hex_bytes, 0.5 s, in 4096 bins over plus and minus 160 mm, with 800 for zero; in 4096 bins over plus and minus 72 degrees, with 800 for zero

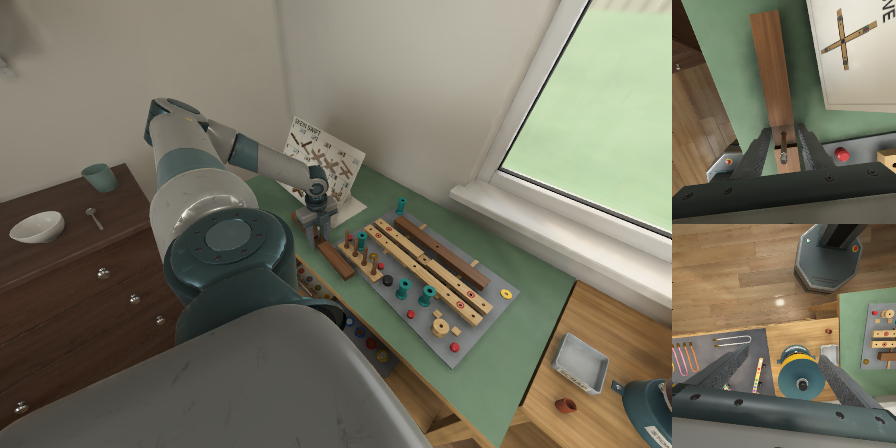R 628 299 -91, 0 100 0, -47 0 88, 128. L -61 675 581, 0 100 0, 82 0 58, 52. Base. Head 62 45. Camera 690, 0 71 70, 100 0 0

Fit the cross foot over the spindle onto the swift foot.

8008008008008008000008018035E58047FF801985800800800800800
